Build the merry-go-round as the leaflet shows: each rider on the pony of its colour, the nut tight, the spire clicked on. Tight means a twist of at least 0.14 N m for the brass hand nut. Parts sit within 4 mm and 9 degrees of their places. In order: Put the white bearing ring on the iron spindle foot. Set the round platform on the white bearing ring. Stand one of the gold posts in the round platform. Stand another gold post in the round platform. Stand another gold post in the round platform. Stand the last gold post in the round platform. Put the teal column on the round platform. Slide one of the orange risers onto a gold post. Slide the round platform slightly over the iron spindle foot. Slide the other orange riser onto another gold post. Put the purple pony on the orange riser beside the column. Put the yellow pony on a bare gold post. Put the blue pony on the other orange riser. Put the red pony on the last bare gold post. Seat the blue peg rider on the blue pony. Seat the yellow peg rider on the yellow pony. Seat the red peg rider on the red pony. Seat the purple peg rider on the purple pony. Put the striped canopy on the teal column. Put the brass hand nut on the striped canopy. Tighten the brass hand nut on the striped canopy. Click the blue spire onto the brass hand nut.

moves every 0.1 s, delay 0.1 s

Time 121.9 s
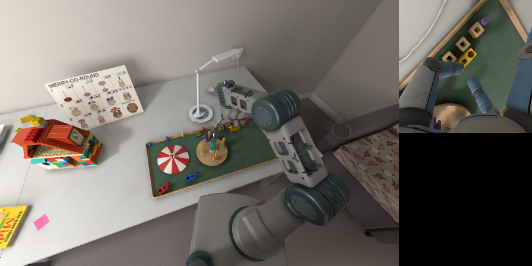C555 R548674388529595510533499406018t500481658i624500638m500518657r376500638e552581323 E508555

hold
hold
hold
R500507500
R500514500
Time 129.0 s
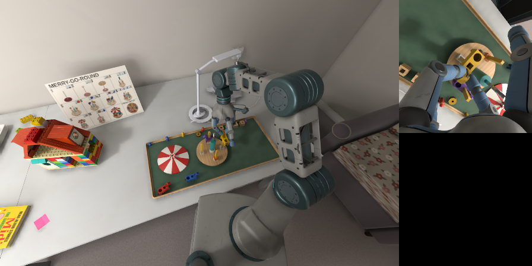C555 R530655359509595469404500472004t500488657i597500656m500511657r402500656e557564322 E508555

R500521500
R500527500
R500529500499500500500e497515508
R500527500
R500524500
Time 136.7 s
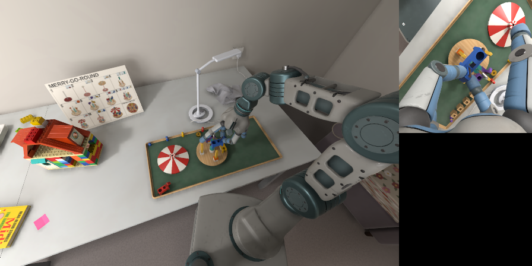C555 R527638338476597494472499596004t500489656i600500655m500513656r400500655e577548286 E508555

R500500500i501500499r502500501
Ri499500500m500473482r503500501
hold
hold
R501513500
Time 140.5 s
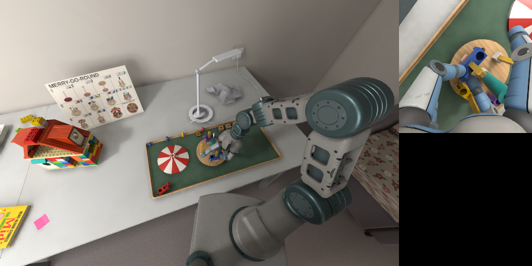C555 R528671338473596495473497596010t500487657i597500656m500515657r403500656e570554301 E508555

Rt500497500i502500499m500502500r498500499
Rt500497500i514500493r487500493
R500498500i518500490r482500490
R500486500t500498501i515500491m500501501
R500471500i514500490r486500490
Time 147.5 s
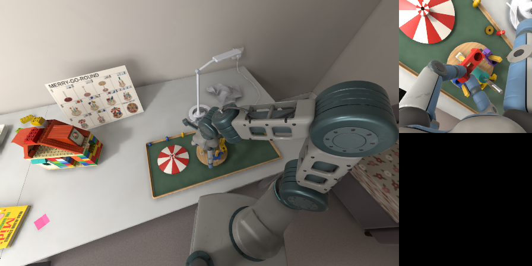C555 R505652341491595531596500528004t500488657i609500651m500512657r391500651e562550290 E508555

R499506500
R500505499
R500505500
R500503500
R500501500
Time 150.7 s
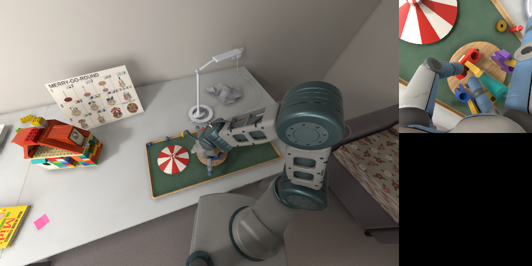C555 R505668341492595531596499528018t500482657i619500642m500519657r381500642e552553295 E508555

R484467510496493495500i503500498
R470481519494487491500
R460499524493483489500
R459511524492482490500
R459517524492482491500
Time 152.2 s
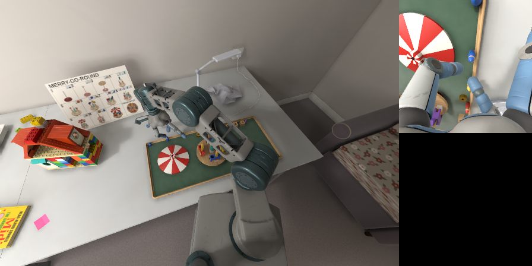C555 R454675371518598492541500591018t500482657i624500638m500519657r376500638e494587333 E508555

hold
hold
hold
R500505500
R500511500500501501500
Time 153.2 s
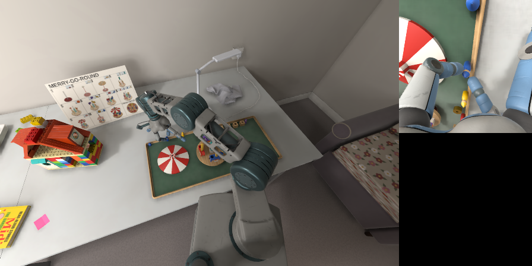C555 R453686372517598493539500592018t500482657i624500638m500519657r376500638e493593334 E508555

hold
hold
R500500500
Rt500505500m500496500
hold
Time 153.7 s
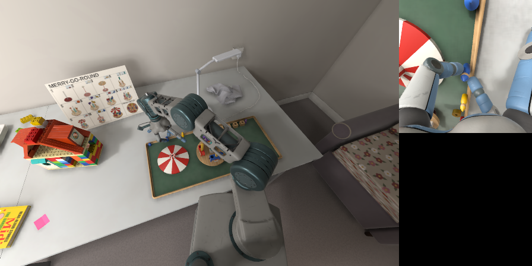C555 R453687372517598493540500592017t500483657i624500638m500518657r376500638e493594335 E508555

Rt500505500m500496500
Rt500505500m500496500
Rt500501500m500499500
Rt500503498i499500501m500494497r501500501
Rt500506496i496500504m500489494r504500504
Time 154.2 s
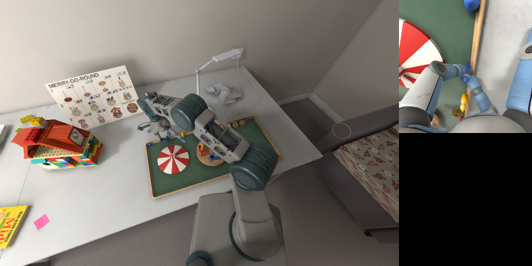C555 R453687372517598493540500592009t500487658i624500638m500516658r376500638e493594335 E508555

Rt500507495i493500506m500488493r507500506
R500497500t500507496i493500506r507500506
R501486499i493500506m500488494r507500506
R503472497i493500505m500489495r507500505
R508459489500497501500i493500505r507500505
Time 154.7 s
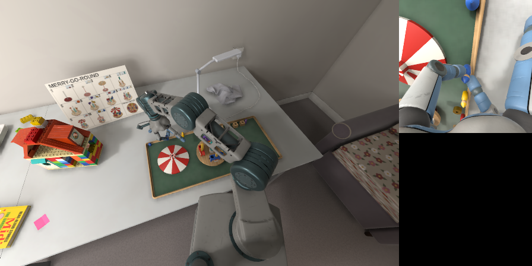C555 R453683372517598493540500592007t500488656i616500645m500514657r384500645e493593334 E508555

R513454479500494501500i494500504r506500504
R522462468500491500500i493500505m500489494r507500505
R528473459500488500500i493500504r507500504
R533482456500486500500
R536487456500486500500i499500500r501500500
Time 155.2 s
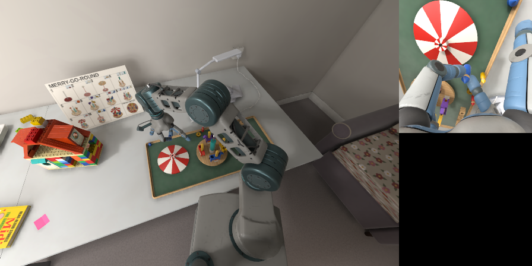C555 R464664356516599497525499597007t500488656i606500652m500514657r394500652e506574324 E508555

R540489460499486499500i497500501r503500501
R545489466499485499500i496500502r505500502e543478474
R550489474499485499500i494500503r506500503
R554488481499485499500i494500503r505500503
R556489488499486499500
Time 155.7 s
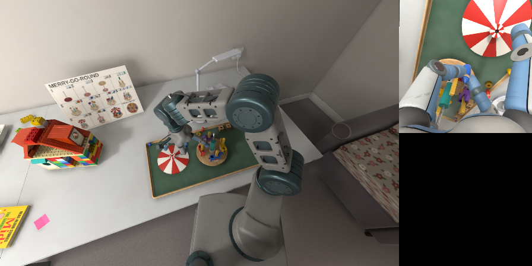C555 R491657338516599502494498600007t500488656i600500655m500514657r401500655e534557306 E508555

R556492492500487498500
R554502494500487498500
R546514496499489498500
R529522498499493499500
R512524499
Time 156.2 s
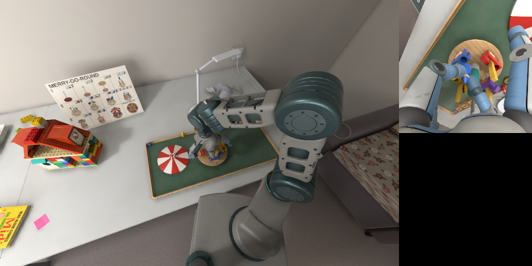C555 R515661335516598506473499596007t500488656i597500656m500514657r402500656e550552299 E508555

R503516499
hold
hold
hold
hold
R500502500501499500500
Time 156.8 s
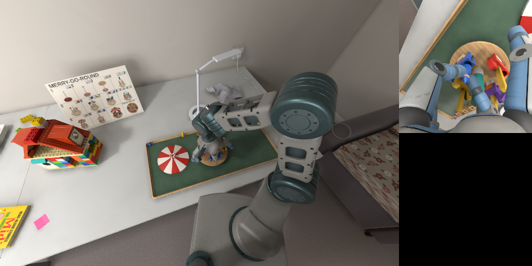C555 R516665335517598506473499596007t500488656i597500656m500514657r402500656e549553300 E508555

R500504499
R500506499
R500506499501500501500
R500506499
R500505500
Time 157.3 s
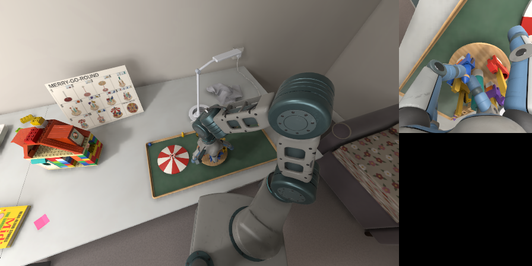C555 R516668334516598507472497596007t500488656i597500656m500514657r402500656e548553301 E508555

R500505500
R500505500
R500503500
hold
hold
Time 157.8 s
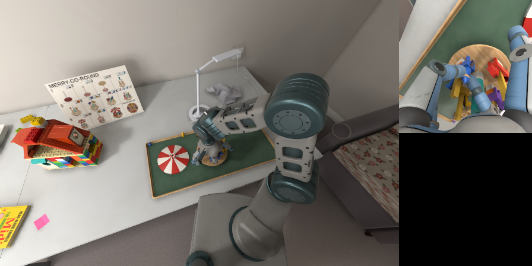C555 R516670334516598507472497596007t500488656i597500656m500514657r402500656e547554301 E508555

R500500500t500505498m500491496
Rt500502499m500497498
Rt500499500m500501500
Rt500497500m500503500
Rt500495500m500505500
hold
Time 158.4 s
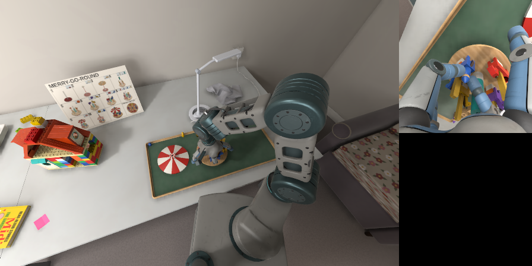C555 R516670334516598507472497596013t500485657i597500656m500517657r402500656e547554301 E508555

Rt500496500i509500495m500503500r491500495
Ri517500490r485500491
R500498500t500498500i521500487m500501500r485500491
R500487500t500498501i517500488r486500490
R499475501i512500491r487500490
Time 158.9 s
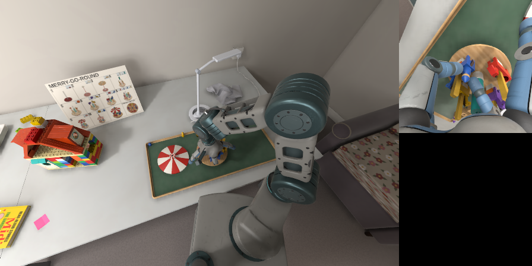C555 R516668334516598507472497596021t500480657i616500645m500520657r387500647e548553300 E508555

R494465507500499499500i507500494r489500491
R486462515500498499500
R474476528500497498500i502500498
R465495538500496497500
R460506543500495497500r499500499
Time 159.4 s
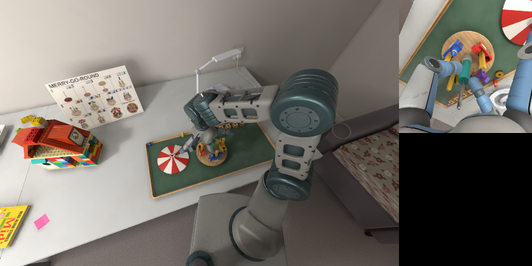C555 R506654346518598508468498595022t500479658i624500639m500520657r377500639e544553304 E508555

R460509543500494498500
R462509542501495498500
R461511543501495498500e458526527
R461515542501495498500
R464521539501495498500
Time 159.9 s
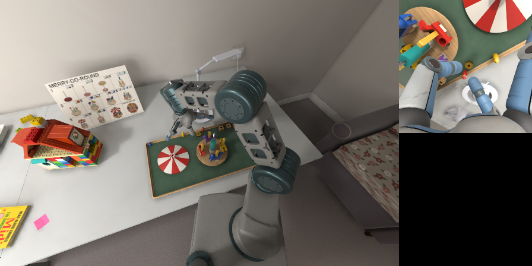C555 R485659369521597509459501591022t500479658i624500639m500520657r376500638e520566320 E508555

R470533532501496499500
R479542523501497499500
R489538513
R495529505
R499516501
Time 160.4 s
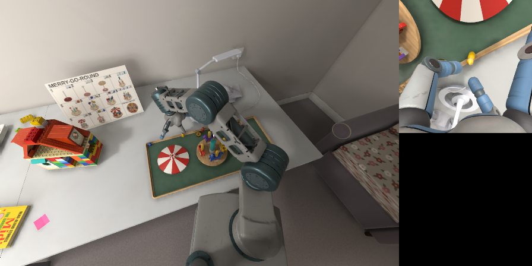C555 R475677379523597510455501589022t500479658i624500639m500520657r376500638e506580330 E508555

R500506500501499501500
hold
hold
R501505500t500501499
R501511500t500502499i499500500m500499500r501500501
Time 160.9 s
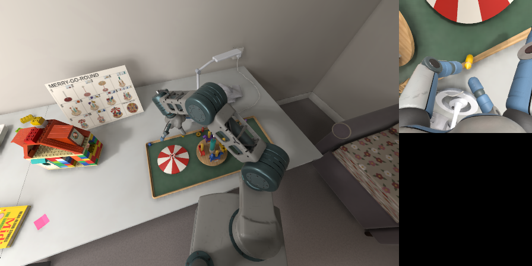C555 R475679379522597511455500589022t500479658i624500639m500520657r376500638e506580330 E508555

R500514501t500501500i500500499m500501500r499500500
R500514500500501501500t500501500i499500501m500499500r501500501
R500513500i499500501r502500502
R501511500r503500503
R500507500i498500502
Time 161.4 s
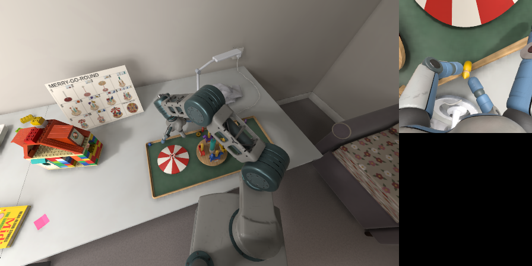C555 R475686379521597511455500589020t500481657i623500639m500520657r377500639e505583331 E508555

R500502500i502500498m500501500r498500498
Ri501500499m500499500r498500498
Ri499500500r499500499
Rt500504500i501500499m500496500r499500499
hold
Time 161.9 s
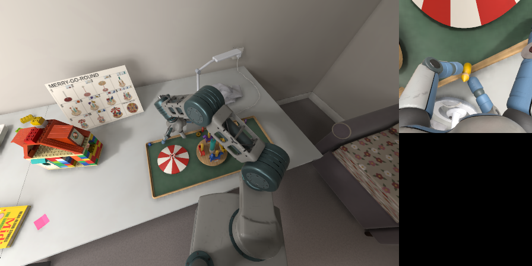C555 R475687379521597511455500589018t500482657i622500639m500518657r377500639e504584332 E508555

Rt500504500m500496500
Rt500504500m500496500
Rt500504500m500496500
Rt500501500m500499500
Rt500502498i498500502m500495497r501500501
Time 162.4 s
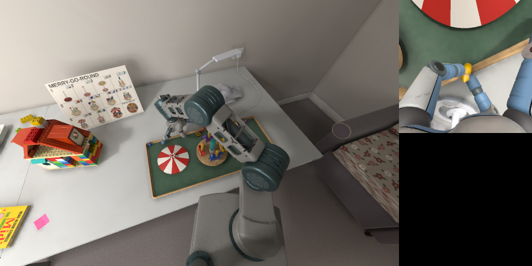C555 R475687379521597511455500589010t500486658i624500638m500515658r376500638e504584332 E508555

Rt500505496i495500505m500490494r505500505
R500498500t500507496i493500506m500488493r507500506
R501486500i493500506m500490495r507500506
R503471499500498500500i493500505r507500505
R510458495499494501500i493500505r507500505
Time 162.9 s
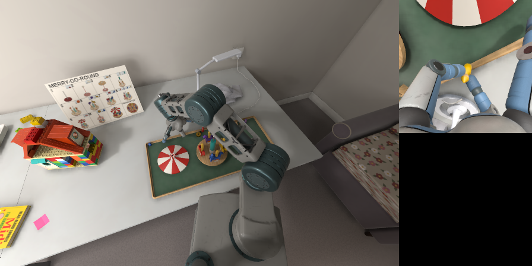C555 R476681379521597511454500589007t500487656i616500645m500513656r384500645e506580330 E508555

R517452491499489501500i493500505r507500505
R525455487498484501500i493500505r507500505e537467480
R531463483498479501500i493500505r507500505e544470477
R536471481498476501500i493500504m500490495r507500504
R538475480498475501500i495500503r504500502
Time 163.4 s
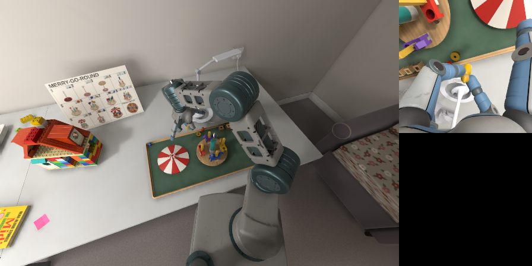C555 R488661373514598514431499573007t500487656i607500651m500513656r393500651e522566322 E508555

R538478480498474501500
R538478480499474501500i496500502r503500501
R538478480500475501500r504500502
R538478479500475500500
R539478479500474500500i497500501r505500502
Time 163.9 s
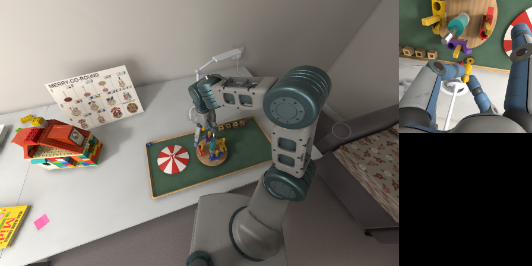C555 R508649362504598519405498532007t500487656i601500654m500513656r399500654e548553307 E508555

R538479480501474500500
R539483480502474500500
R538492480502475499500i498500501
R533513483502478499500
R524535487502483499500
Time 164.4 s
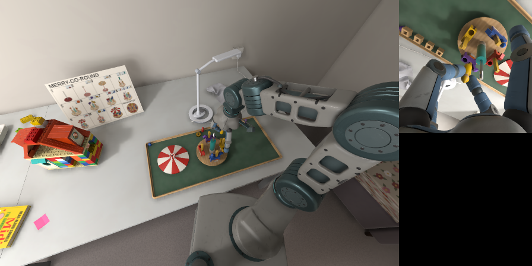C555 R528641352494597523401498484007t500487656i598500655m500513656r403500656e572548288 E508555

R513550493501491500500
R505554498
R501546500
R500533500
R500516500
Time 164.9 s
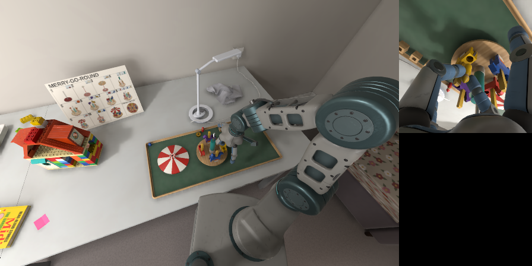C555 R534667349492597523404498472007t500487656i597500656m500513656r403500656e567550295 E508555

R500505500
hold
hold
hold
R499502500500500499500
R499505500
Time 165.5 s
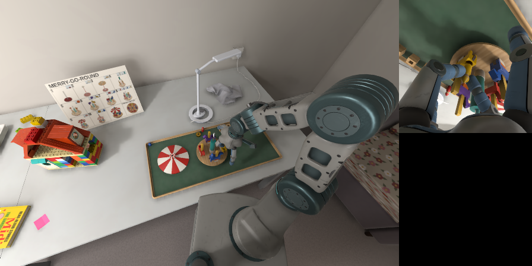C555 R533669349492597523404499472007t500487656i597500656m500513656r403500656e565550296 E508555

R499506500501500499500
R500505500
R501505500
R501506500
R500506500e499504502
